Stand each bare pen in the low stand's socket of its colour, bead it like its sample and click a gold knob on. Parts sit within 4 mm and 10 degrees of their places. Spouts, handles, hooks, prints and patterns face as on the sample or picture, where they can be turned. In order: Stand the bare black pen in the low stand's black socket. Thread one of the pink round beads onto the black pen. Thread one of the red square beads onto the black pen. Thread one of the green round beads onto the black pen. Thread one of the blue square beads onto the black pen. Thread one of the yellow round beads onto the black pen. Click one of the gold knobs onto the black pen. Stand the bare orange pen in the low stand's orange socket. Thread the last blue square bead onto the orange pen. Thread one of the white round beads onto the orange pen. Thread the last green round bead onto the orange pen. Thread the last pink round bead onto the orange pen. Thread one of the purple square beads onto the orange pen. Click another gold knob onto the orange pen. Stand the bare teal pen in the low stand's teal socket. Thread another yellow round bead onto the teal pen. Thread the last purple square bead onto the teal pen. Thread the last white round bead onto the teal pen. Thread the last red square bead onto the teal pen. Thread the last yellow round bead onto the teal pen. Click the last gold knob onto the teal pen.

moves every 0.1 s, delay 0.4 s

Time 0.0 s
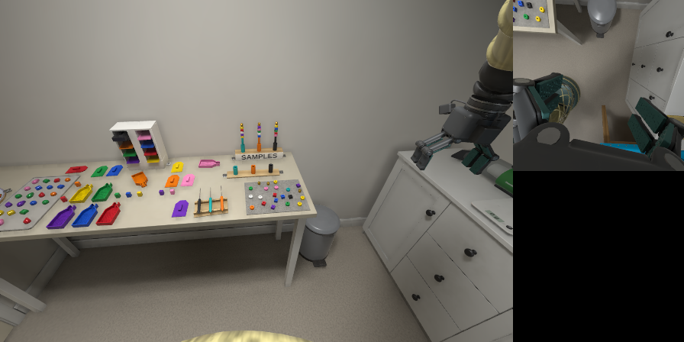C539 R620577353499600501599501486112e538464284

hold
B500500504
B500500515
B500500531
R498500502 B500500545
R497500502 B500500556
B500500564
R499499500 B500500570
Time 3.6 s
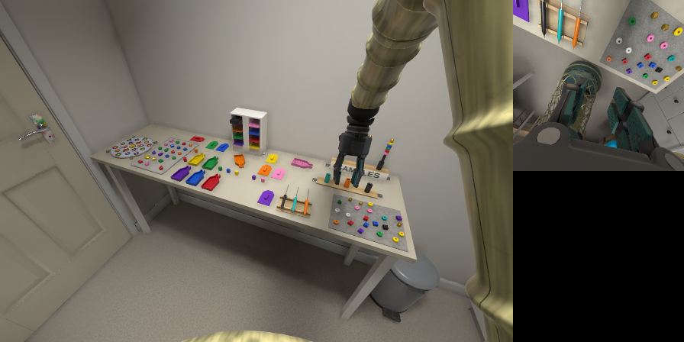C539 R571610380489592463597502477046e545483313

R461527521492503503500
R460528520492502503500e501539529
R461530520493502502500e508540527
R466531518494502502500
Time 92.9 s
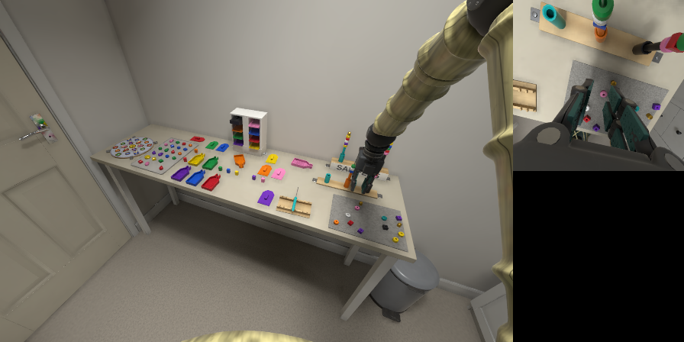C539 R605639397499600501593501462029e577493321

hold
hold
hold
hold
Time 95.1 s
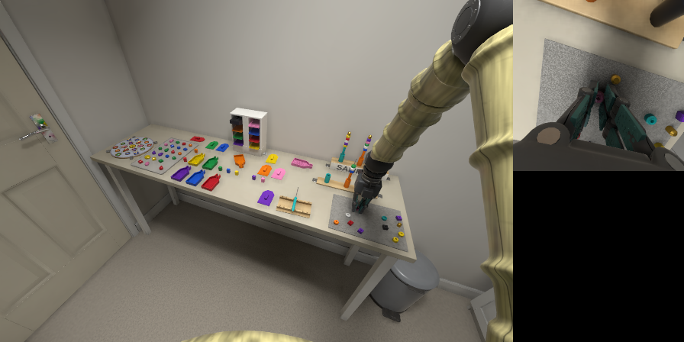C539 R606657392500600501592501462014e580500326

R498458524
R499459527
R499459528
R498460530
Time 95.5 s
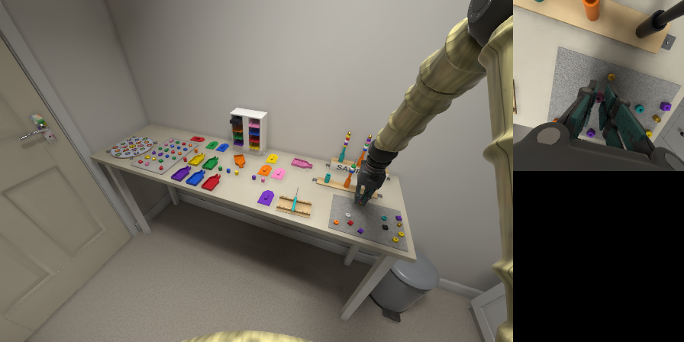C539 R606642395500600502592501462014e576493320

R498463532
R501474536
R504486537
R504496531
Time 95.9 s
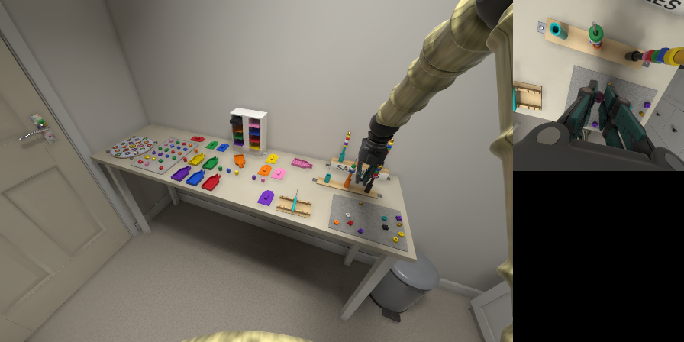C539 R605623406500600501592501462014e573490319

R503502521
R501504510
R500504503
R500505500
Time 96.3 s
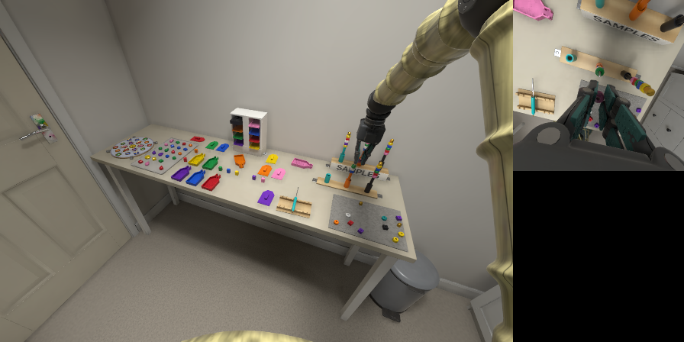C539 R606613421500600501592501462014e573496324

R500505500
R500503500
hold
hold
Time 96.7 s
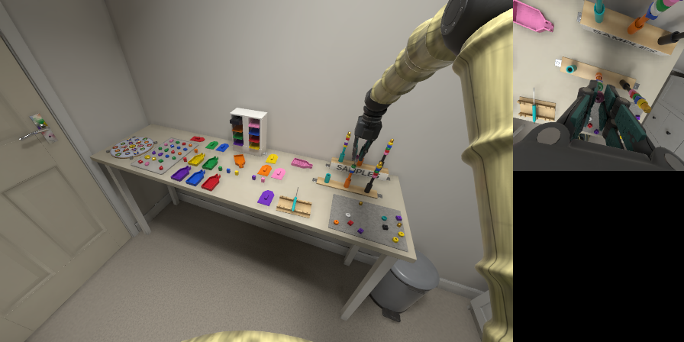C539 R607615426500600501592501462014e574498326

hold
R500511500
R500520500
R500519500
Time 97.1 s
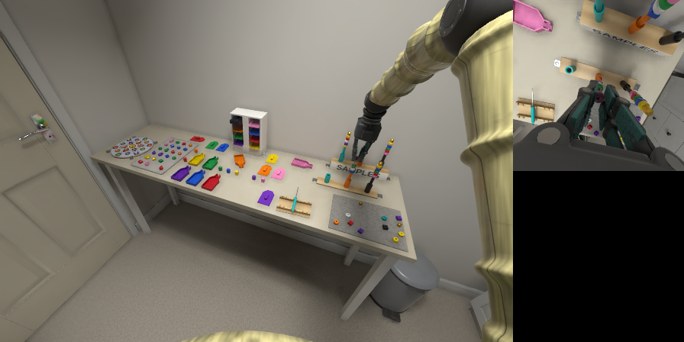C539 R607616426500600501592501462014e574499326

R500511500500500500514
hold
hold
hold
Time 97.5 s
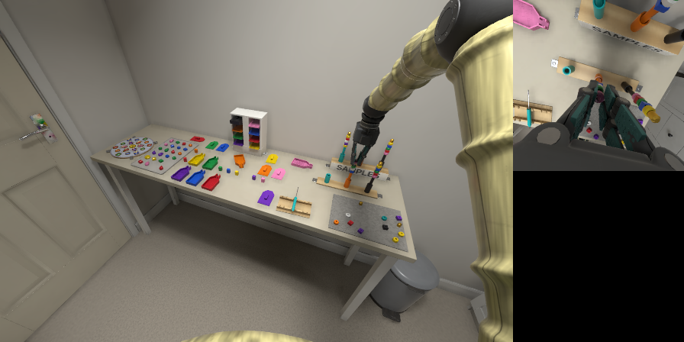C539 R607623426500600501592501462014e575502328

hold
hold
R496499491
R493499482e491486491
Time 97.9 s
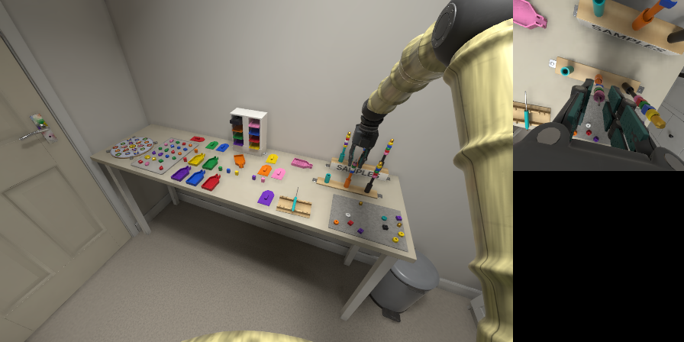C539 R607624426500600501592501462028e575502329

R489499470500501500500
R486500461500503500500
R489506455500507500500
R494513454500511500500
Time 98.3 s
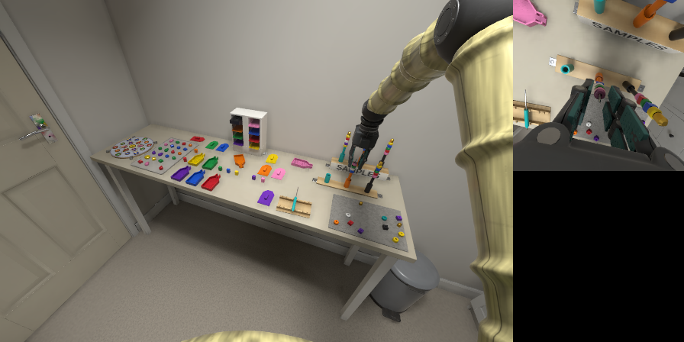C539 R606624422500600501593501462028e573499327

R496518454499513500500
R497518454499514500500
R497518454499514500500
R497518454500514500500
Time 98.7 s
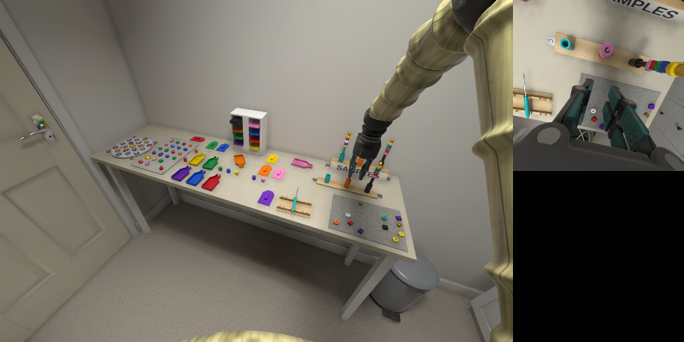C539 R601627404500600502588501453028e569490319

R497519455500514500500
R497520457499514500500
R497524461499511500500
R497527468499509500500
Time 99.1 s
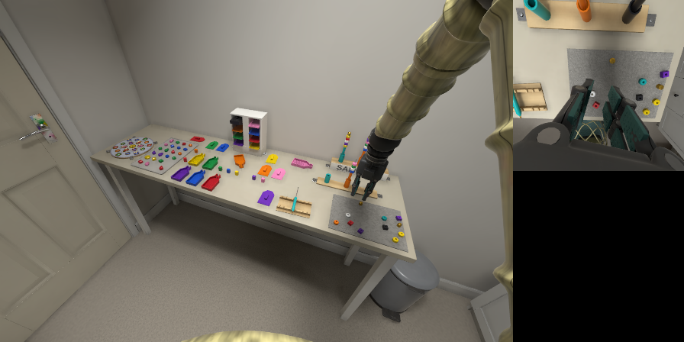C539 R600634386500600502578501438028e566486316

R498524478499506500500
R499517487500503500500
R500508495
R500502498
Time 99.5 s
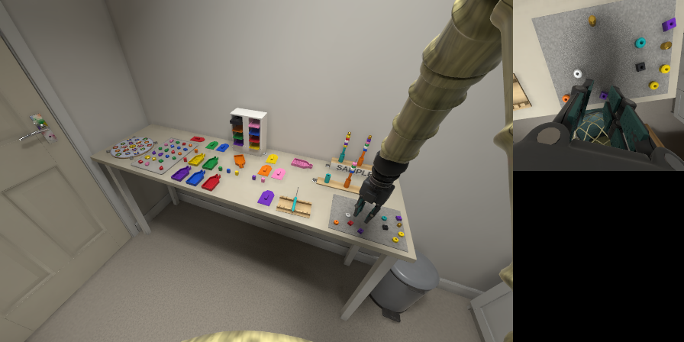C539 R599646367500600501564501423028e567485314

hold
hold
R499509500500502500500
R499517500500503500500
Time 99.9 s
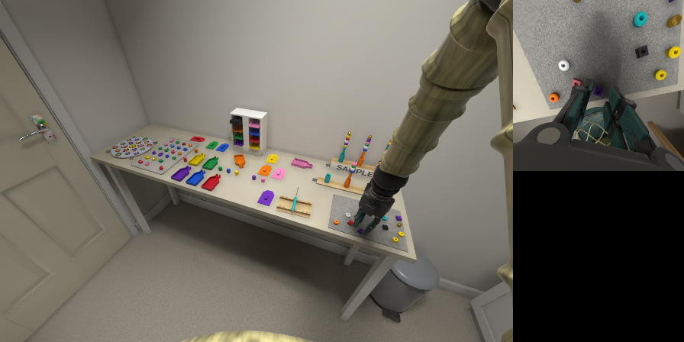C539 R598650364500600502562501421028e569486316

R500517500500503500500
R500510500500501500500
R499504499
hold
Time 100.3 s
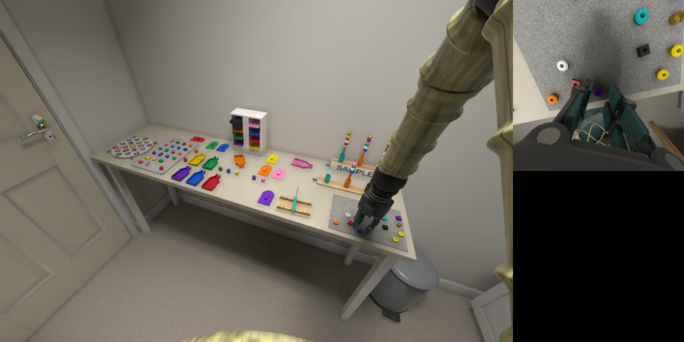C538 R598653364500600501560501420028e569487317

hold
R500500500500500500472
hold
hold
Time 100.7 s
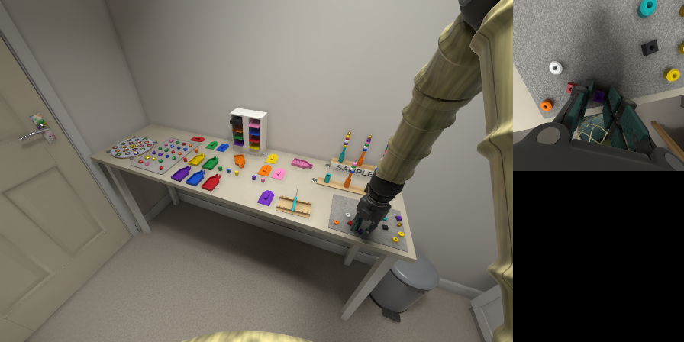C539 R598657364500600501559501419028e571491320

hold
hold
hold
hold
hold
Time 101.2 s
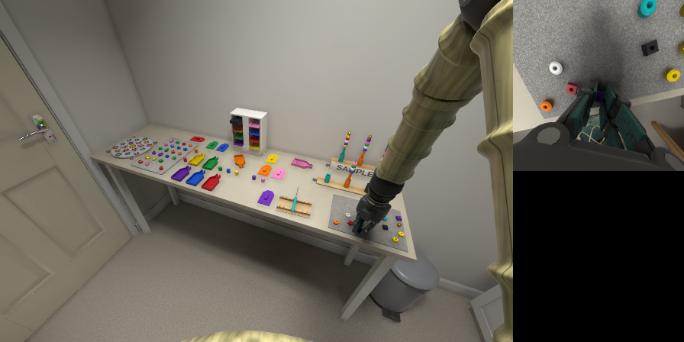C539 R598657364500600501559501419016e571491320

R500489501500498500500
R500477503500496500500
R501465511500493500500
R502460522500490500500
R504462535499488500500
R505468543499487500500
R505471546500487500500
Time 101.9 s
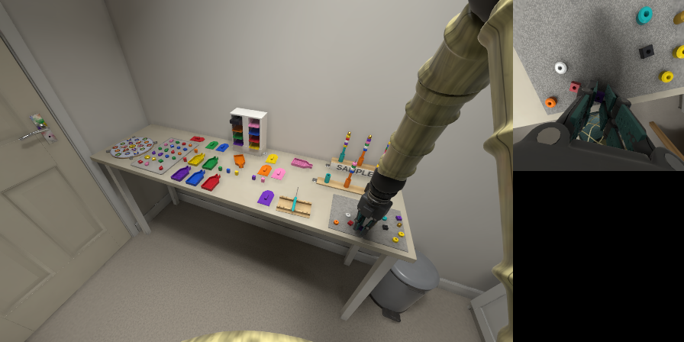C539 R598650365500600502562501422016e568486315

R505470547501487500500
R505469547501487500500e502506505
R505471546500487500500
R505472547500488500500
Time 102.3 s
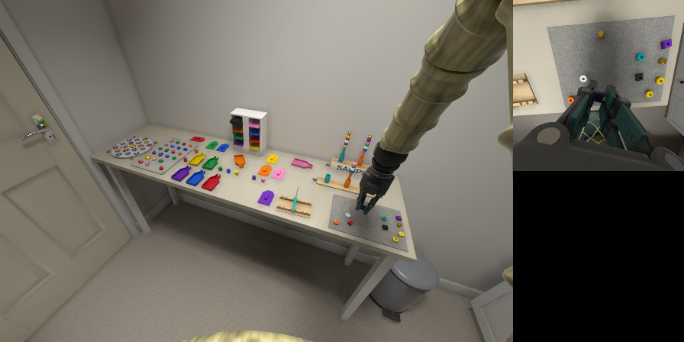C539 R600635380500600500576500435016e567483313

R506473547501489500500
R507479547501491500500
R508487546501493500500
R507496538
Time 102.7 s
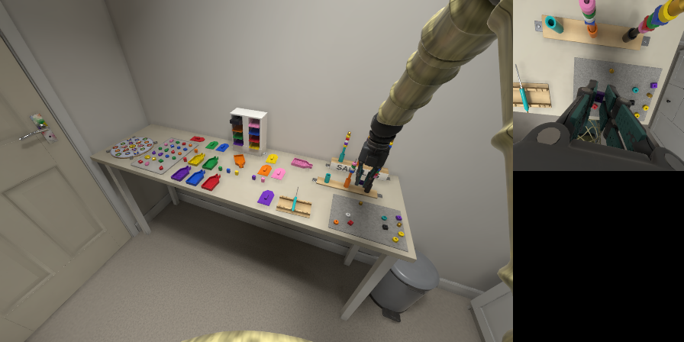C539 R603621401500600500587500451016e569487316

R505502526
R502504512
R500505503
R500505500
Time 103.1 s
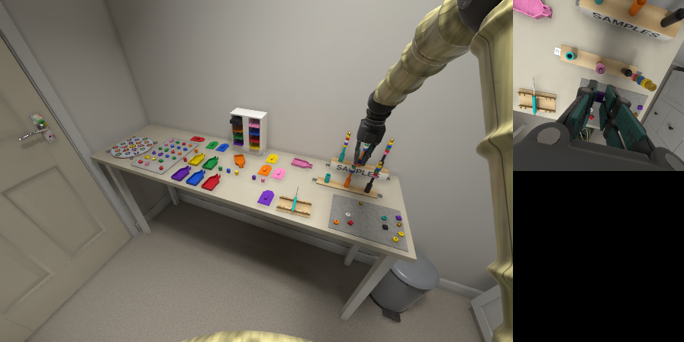C539 R606613421500600501592501462016e573495324

R500505499
hold
R499501500
R499500500
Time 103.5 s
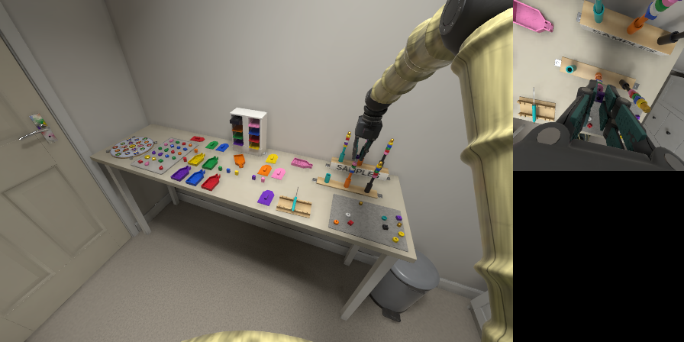C539 R607615426500600501592501462016e574499326

hold
R500501500
R500506500
R500511500
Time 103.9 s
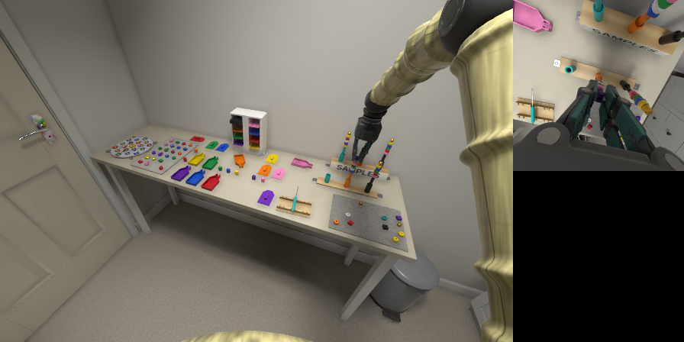C539 R607616426500600501592501462016e573499326

R499510500
R499506500500500500512
hold
hold
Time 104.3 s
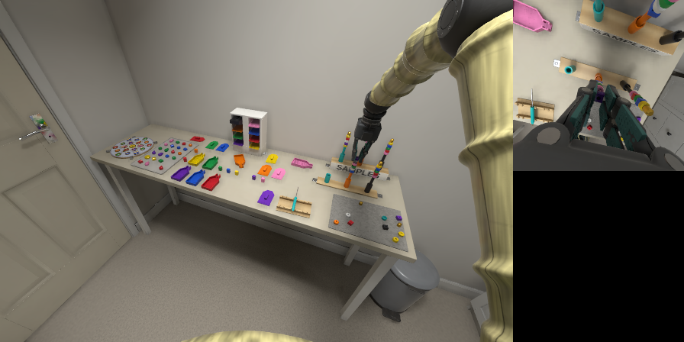C539 R607618426500600501592501462016e574500327

hold
hold
hold
R497499492
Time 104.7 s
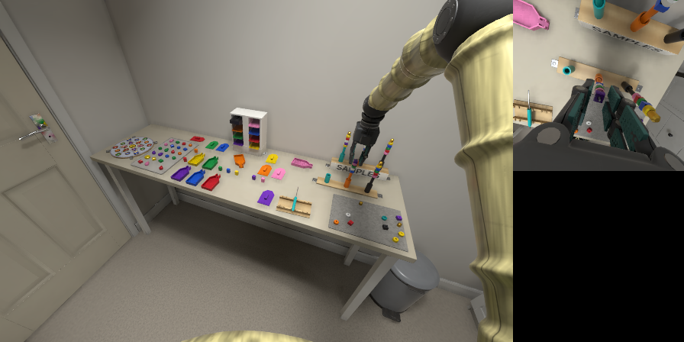C539 R607620426500600501592501462028e574501328

R493499482
R490500470
R490504463
R500517466
R511531472
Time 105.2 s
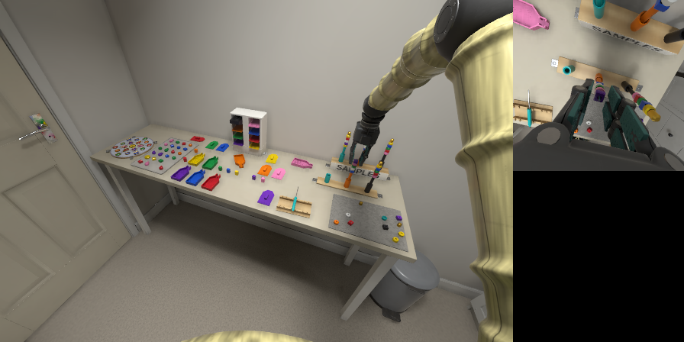C539 R606620423500600501592501462028e573498325

R518540476
R518540479
R514538481
R510535485
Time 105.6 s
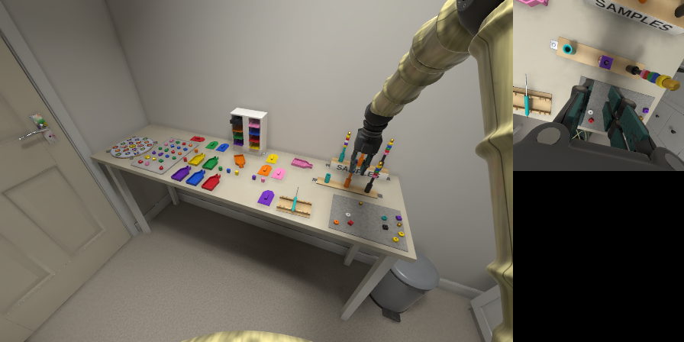C538 R605625410500600502592501462028e574493321

R507529491
R504520495
R501509498
R500501499
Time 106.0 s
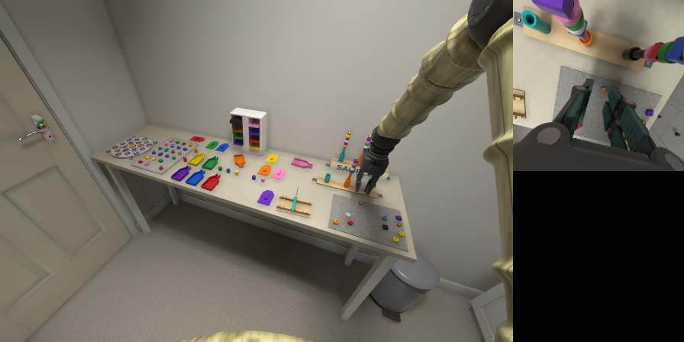C539 R611643401499600501592501462028e581499324

hold
hold
R500509500
R499517500
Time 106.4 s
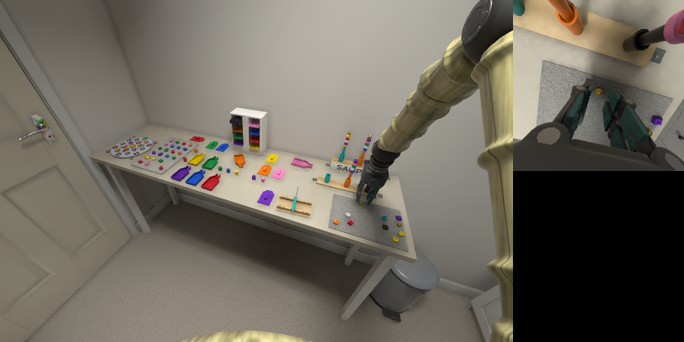C539 R613650399500600501592501462028e583501326

R499516500
R500510500
R500504500
hold
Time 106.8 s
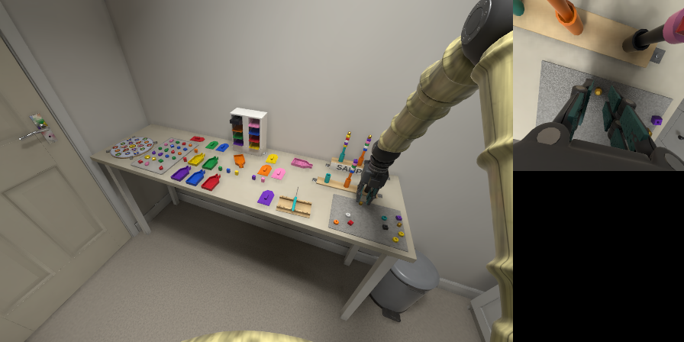C539 R613653399500600501592501462028e584504328

hold
R499500500500500500472
hold
hold
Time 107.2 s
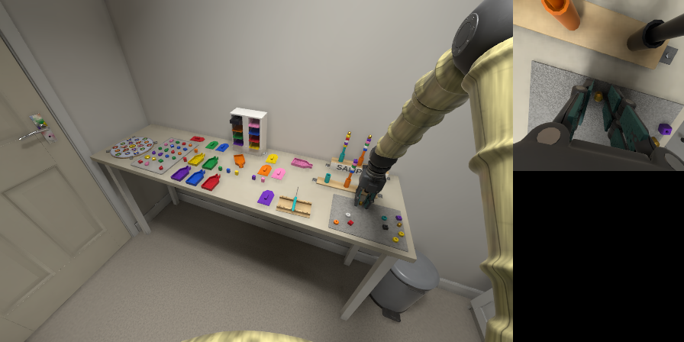C539 R613656399500600501592501462028e584505329

hold
hold
hold
R500491499
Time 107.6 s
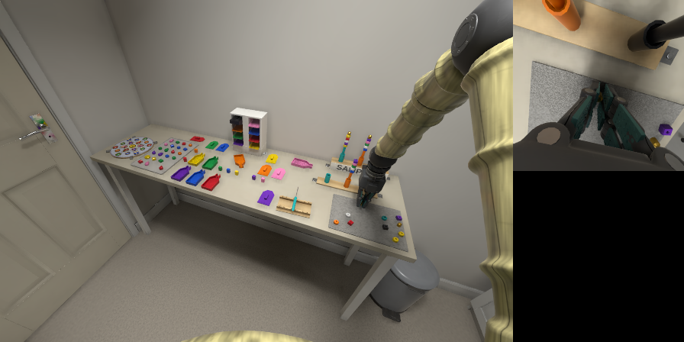C539 R613657399500600501592501462009e584505329

R500480500
R498467503
R496459506
R493456510
R490456514
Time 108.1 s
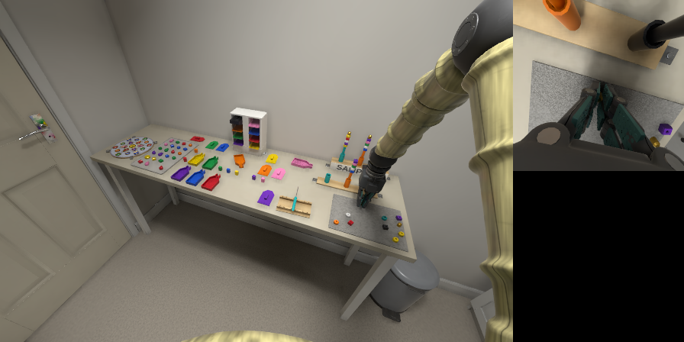C539 R613654398500600501592501462008e583503327

R488456517
R488456519e482487493
R489459521
R492462526
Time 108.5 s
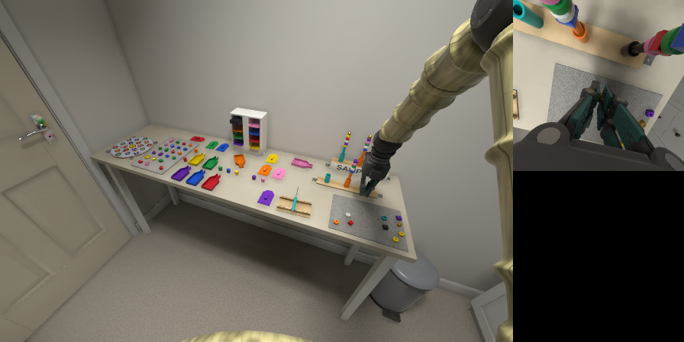C539 R611637402500600501592501462008e579494321

R497475533
R502487537
R504499531
R503504520
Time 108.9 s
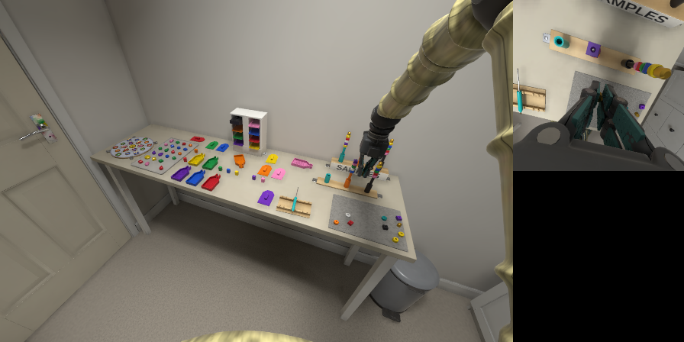C539 R606618411500600501592501462008e572490319

R502503509
hold
hold
hold
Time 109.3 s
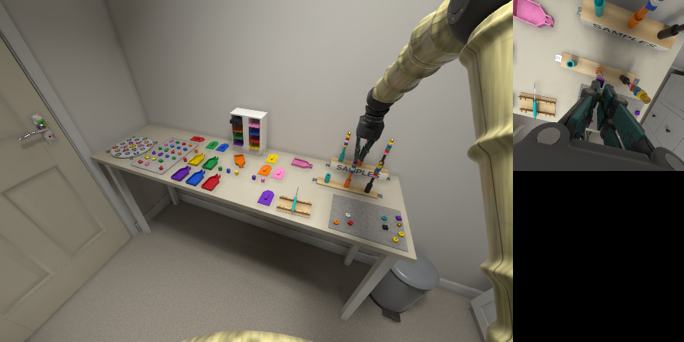C539 R607614424500600500592501462008e573497325

R499501500
R499503500
R500504500
R500505500
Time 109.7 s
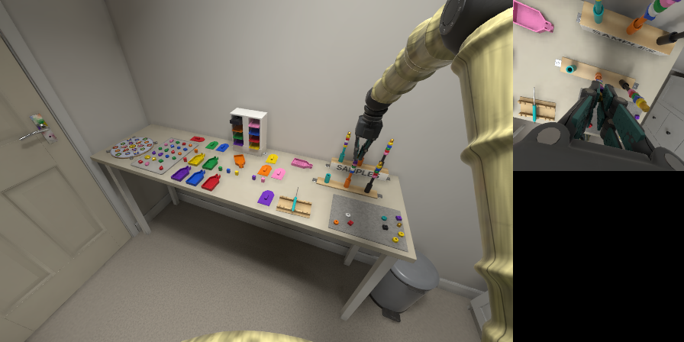C539 R607614426500600501592501462008e573498326

R500505500
R499505499
R499505499
R500505500
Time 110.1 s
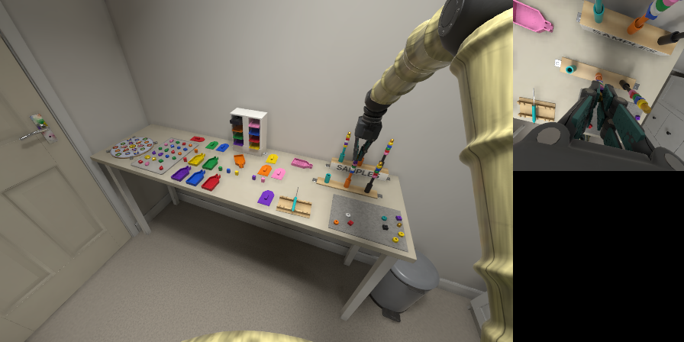C539 R607615426500600501592501462008e573499326

R500506500
R500508500
R500509500
hold
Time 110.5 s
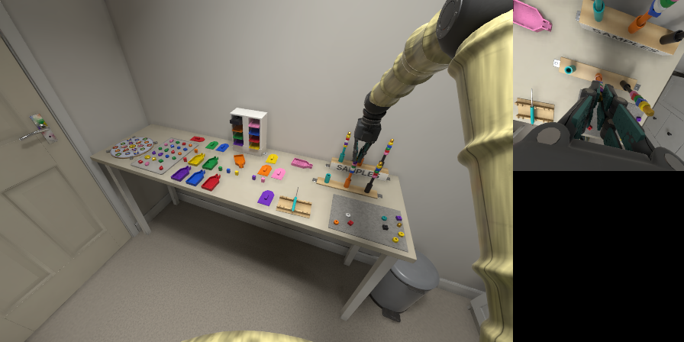C539 R607617426500600501592501462008e574499327

hold
R500505500
R500501500499500500510
R500500500499499500504
R500500500500499500516
hold
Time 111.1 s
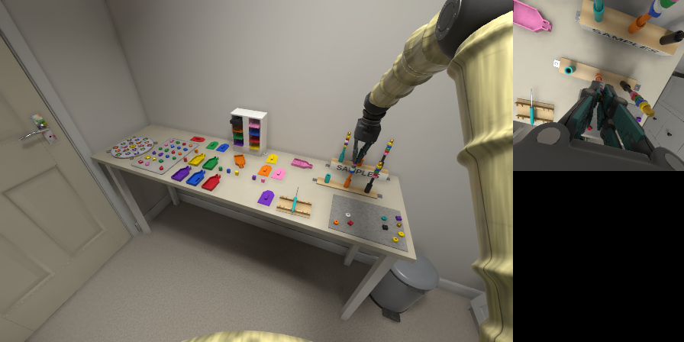C538 R607617426500600502592501462008e574500327

hold
hold
hold
hold
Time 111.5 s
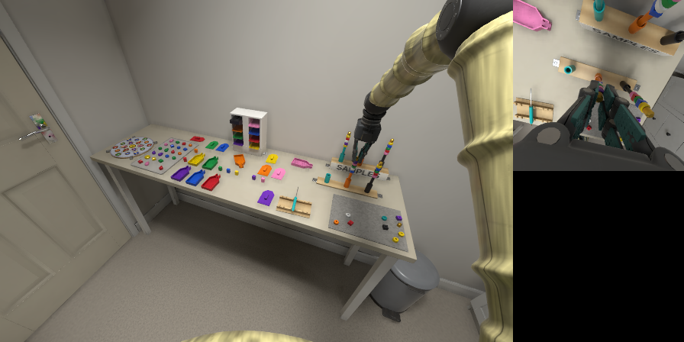C539 R607617426500600501593501463024e574500327

R495499489
R490499478
R480499468498500501500
R470502465494500502503
R458509472489499504503
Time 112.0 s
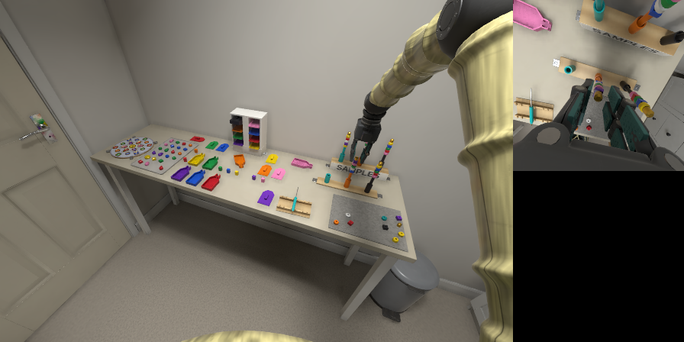C539 R607617425500600501593501463028e573498326

R450515482484498505503
R448517487482498506503
R446518487482498507503
R446516487482498507500
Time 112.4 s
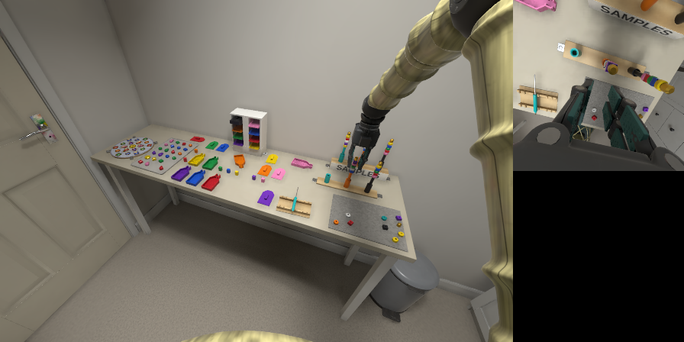C538 R597618412497600496593501463028e567492322

R446517487482498507500
R446519487482498507500
R449521488483499506500
R454526489486499505500e484533520
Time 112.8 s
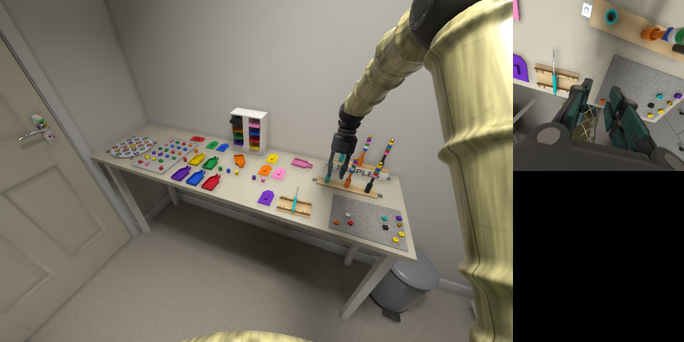C539 R574625406489595471594500465031e560500329

R461531490489499505500e486533519
R473529493492499504500e492528515
R484522496496500502500e497520510
R493511498
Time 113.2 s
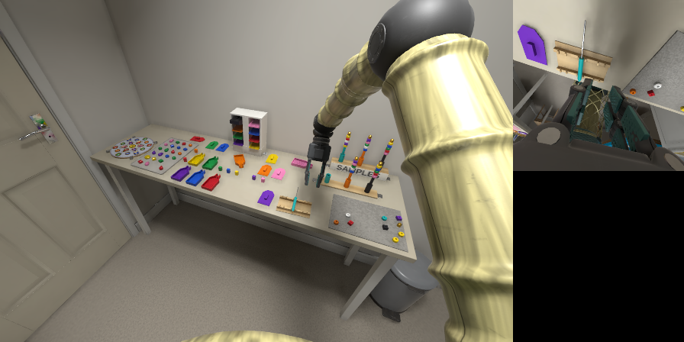C539 R552634401482584448595500468031e554513337

R497503499500500500500
hold
hold
R502500500
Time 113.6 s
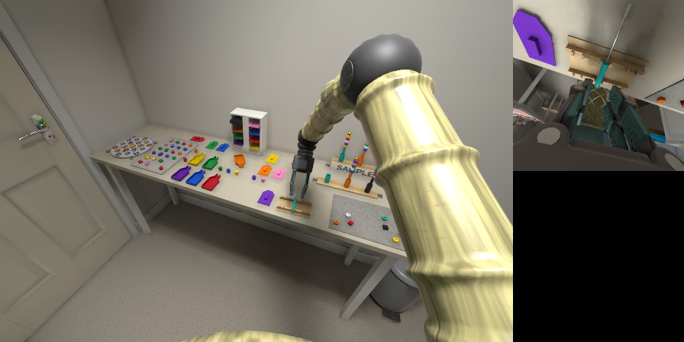C539 R541644398480577440595501469031e551522342

hold
R501499499
R501499499
hold
